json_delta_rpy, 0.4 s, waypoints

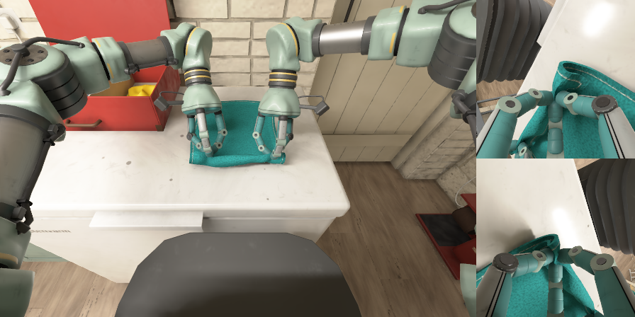R 440 -84 42, -51 8 -86, -47 81 35, 4, tips 0 -11 144, 9 5 143, -8 5 143. L 440 70 51, -65 -13 -75, 29 87 -40, 1, tips 0 9 143, 8 -7 145, -5 -3 142. Base. Head 0 48. Camera 105 0 401, 66 0 -75, 0 -100 0

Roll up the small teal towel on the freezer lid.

{"right": {"position": {"x": 16.5, "y": 0.3, "z": -0.4}, "rotation": {"roll": 0.4, "pitch": 14.8, "yaw": 0.2}, "grip": 0.10, "thumb": {"thumb_x": 0.0, "thumb_y": 19.6, "thumb_z": -12.3}, "index": {"index_x": -24.2, "index_y": -14.0, "index_z": -19.6}, "middle": {"middle_x": 23.7, "middle_y": -13.4, "middle_z": -18.4}}, "left": {"position": {"x": 9.5, "y": 1.3, "z": -4.9}, "rotation": {"roll": -0.3, "pitch": 6.0, "yaw": -0.3}, "grip": 0.11, "thumb": {"thumb_x": 0.0, "thumb_y": -18.1, "thumb_z": -11.7}, "index": {"index_x": -26.1, "index_y": 16.8, "index_z": -22.1}, "middle": {"middle_x": 20.8, "middle_y": 12.2, "middle_z": -17.9}}, "base": {"forward": 0.0, "left": -0.1, "turn_left": 0.0}}
